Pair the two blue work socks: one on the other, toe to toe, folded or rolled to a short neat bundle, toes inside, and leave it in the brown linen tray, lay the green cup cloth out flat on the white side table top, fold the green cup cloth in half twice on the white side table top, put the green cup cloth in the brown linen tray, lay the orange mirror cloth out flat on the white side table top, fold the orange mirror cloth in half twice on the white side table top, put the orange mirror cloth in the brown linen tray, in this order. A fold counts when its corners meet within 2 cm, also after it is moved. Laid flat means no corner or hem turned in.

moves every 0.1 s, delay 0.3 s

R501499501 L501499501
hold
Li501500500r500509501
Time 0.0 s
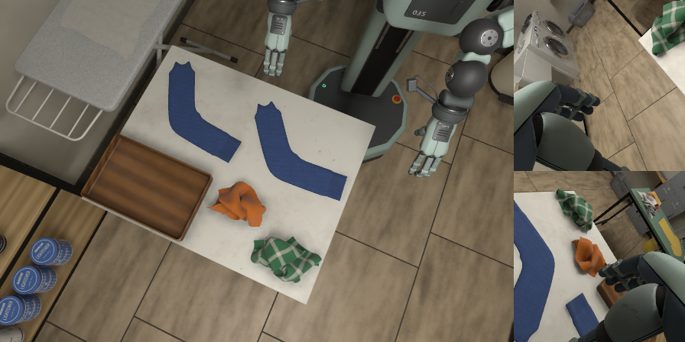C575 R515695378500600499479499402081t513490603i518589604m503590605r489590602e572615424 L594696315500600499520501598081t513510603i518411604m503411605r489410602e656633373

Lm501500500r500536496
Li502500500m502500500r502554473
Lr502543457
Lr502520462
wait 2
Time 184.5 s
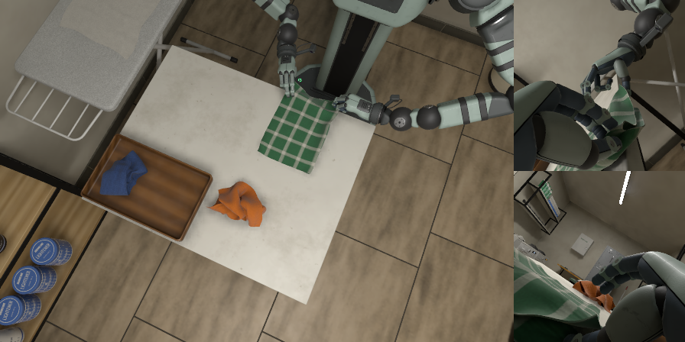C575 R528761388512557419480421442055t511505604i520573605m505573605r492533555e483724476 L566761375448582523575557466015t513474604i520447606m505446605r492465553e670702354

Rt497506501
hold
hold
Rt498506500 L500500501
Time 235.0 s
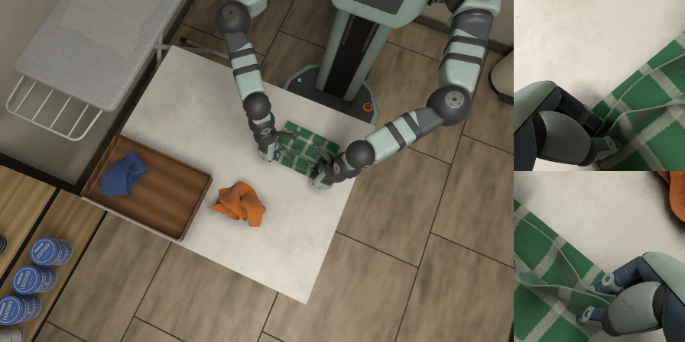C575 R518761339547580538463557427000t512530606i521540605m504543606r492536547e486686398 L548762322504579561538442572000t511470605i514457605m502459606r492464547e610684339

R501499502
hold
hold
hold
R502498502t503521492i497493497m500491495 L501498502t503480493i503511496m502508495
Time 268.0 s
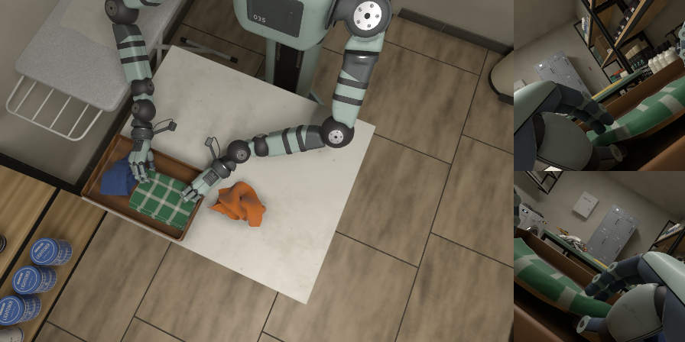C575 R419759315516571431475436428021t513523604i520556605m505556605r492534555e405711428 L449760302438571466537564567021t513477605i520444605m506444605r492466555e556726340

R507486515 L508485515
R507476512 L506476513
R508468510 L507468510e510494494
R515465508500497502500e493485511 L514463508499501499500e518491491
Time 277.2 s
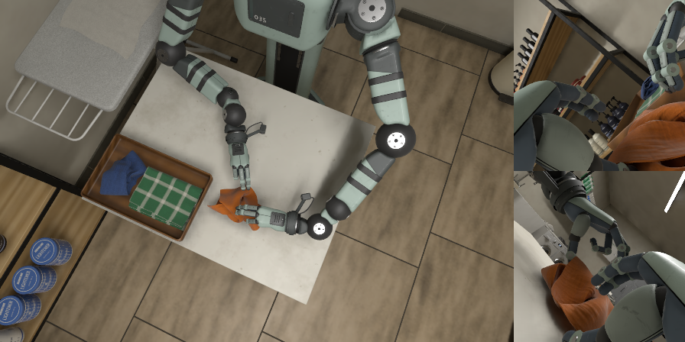C575 R492757311507570429507428431052t513507604i520572605m506571605r492534555e435735410 L495749286429570510569572490062t513498604i520424605m506424605r492466555e584701326

L502500501t500495500i500505500m500505500
Lt500495500i500505500m500505500
L501501502t500496500i500505500m500505500
L501501502t500496500i500505500m500505500
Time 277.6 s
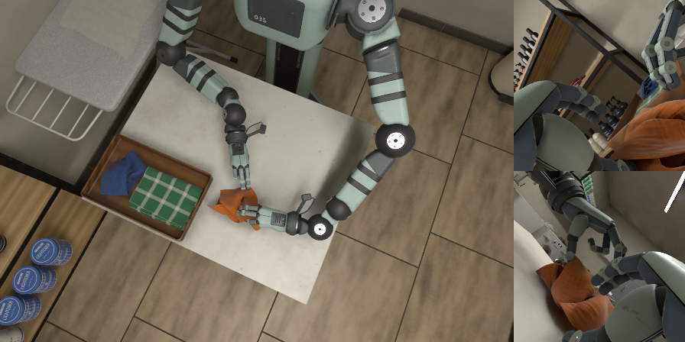C575 R492757311507570429507428431052t513507604i520572605m506571605r492534555e435735410 L496749285429570510569572490051t513493604i520429605m506429605r492466555e584701326

L501501501t500496500i500505500m500505500
L501500501t500496500i500505500m500505500
L501501501t500496500i500505500m500505500
L502501501t499496500i500505500m500505500
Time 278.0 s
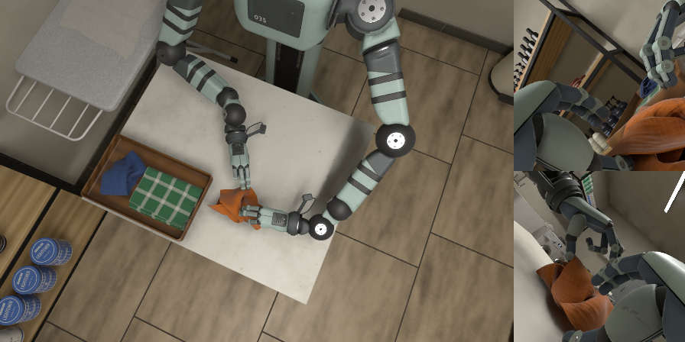C575 R492757311507570429507428431052t513507604i520572605m506571605r492534555e435735410 L496750285429570510569572490040t513488605i520435605m506435605r492466555e584701326

Lt499496500i500505500m500505500
L501500501t500496500i500505500m500505500
L502501501t500495500i500505500m500505500
Lt500495500i500505500m500506500
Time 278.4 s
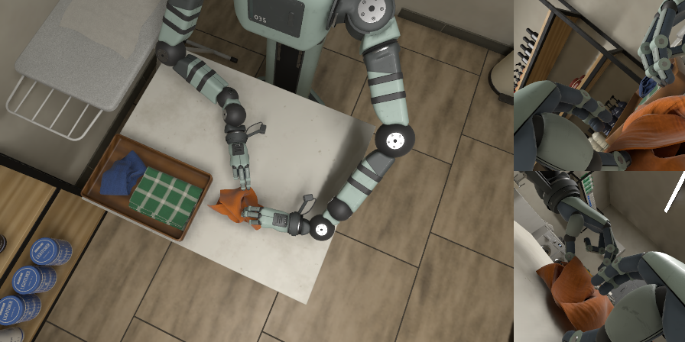C575 R492757311507570429507428431052t513507604i520572605m506571605r492534555e435735410 L497751285429570510569572490029t513483605i520441605m506442605r492466555e584702326

L501501502t500495500i500506500m500506500
L501501502t500495500i500506500m500506500
L501499501t500495500i500506500m500506500
L501497501t500495500i500506500m500506500
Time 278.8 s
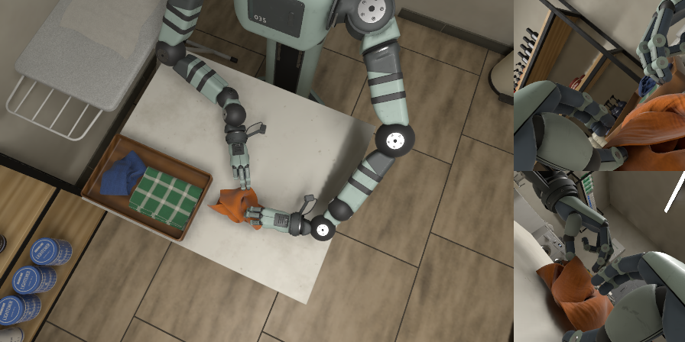C575 R492757311507570429507428431052t513507604i520572605m506571605r492534555e435735410 L498751285429570510569572490018t513478605i520448606m506448606r492466555e584702326

L500496501t500495500i500506500m500506500
L500496502t500495500i500506499m500506500
L500495501t500494500i500507498m500506499
L500495501t500494499
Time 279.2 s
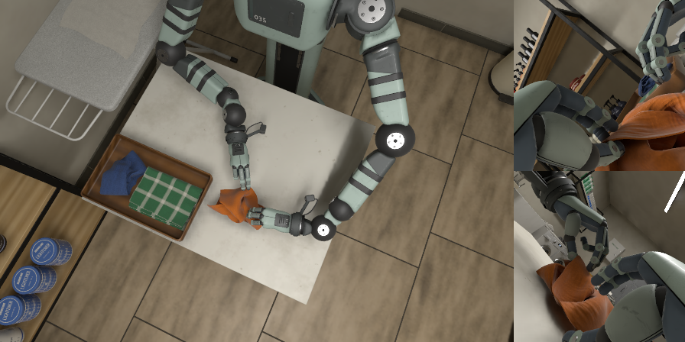C575 R492757311507570429507428431052t513507604i520572605m506571605r492534555e435735410 L498751285429570510569572490005t513472605i520455606m506456606r492466555e585702326

Lt500495499i499503499m499503499
Lt501488496i497505498m498507496r500500499
Lt501481493i496508496m498511494r500500497
Lt502475490i496511495m498513492
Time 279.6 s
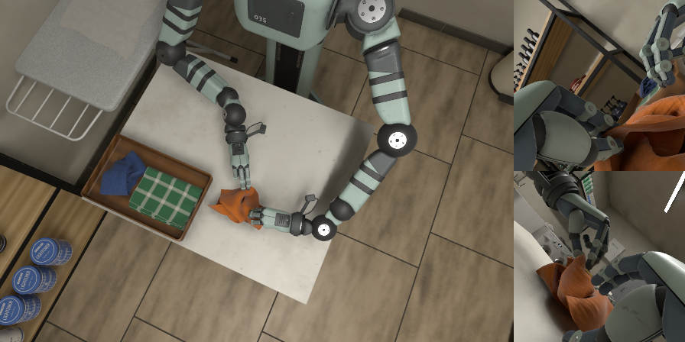C575 R492757311507570429507428431052t513507604i520572605m506571605r492534555e435735410 L498750285429570510569572490000t513471606i522459605m506459607r492466555e586701326

Lt503476490m499513493
Lr500500498
Lr500500498
Lr500500498
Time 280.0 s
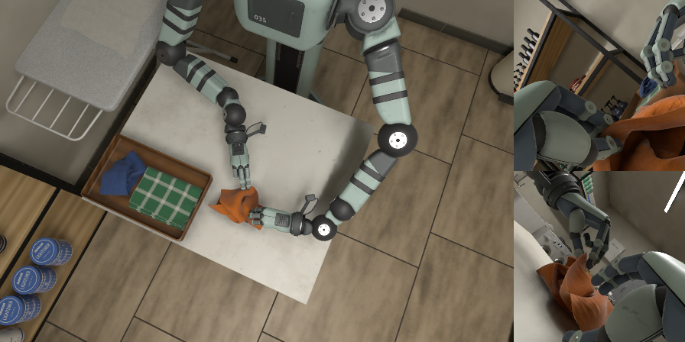C575 R492757311507570429507428431052t513507604i520572605m506571605r492534555e435735410 L498750285429570510569572490000t513470605i523459605m505459607r492466553e585701326

L502496504500498500500r500500498e508500503
L506490508500494499500r500500498e523494506
L511485512500490498500r500499498
L513482514500488497500r500499498
L513481514500487497500
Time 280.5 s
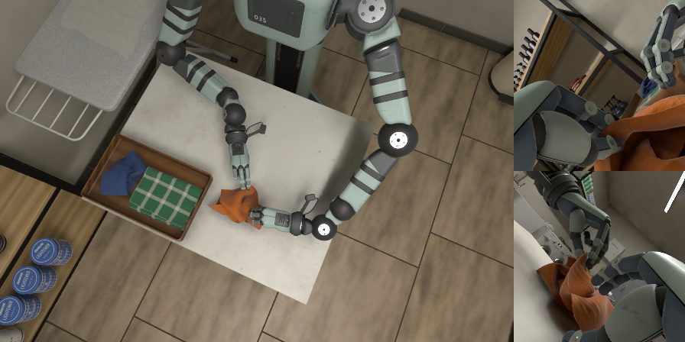C575 R492757311507570429507428431052t513507604i520572605m505571605r492534555e435735410 L499749286429570509569572491000t513470605i522460605m505459607r492466550e590700327

L511481513500487497500r500499499
L510483513500488498500
L509485512500490498500r500499499
L507489509500493499500
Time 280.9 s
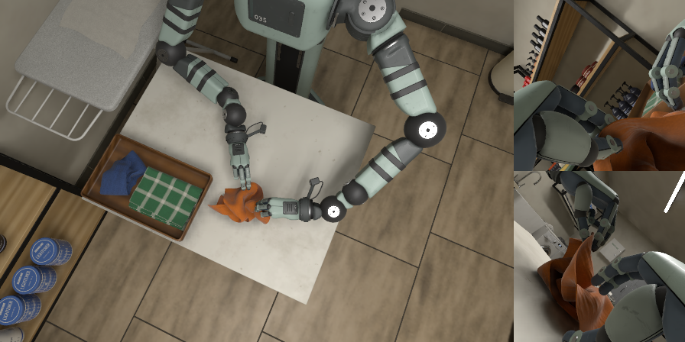C575 R492757312507570429507428431052t513507604i520572605m506571605r492534555e435735410 L504742290431573496573569504000t513470605i522460605m505459607r492465548e605693332

hold
hold
hold
L500499501
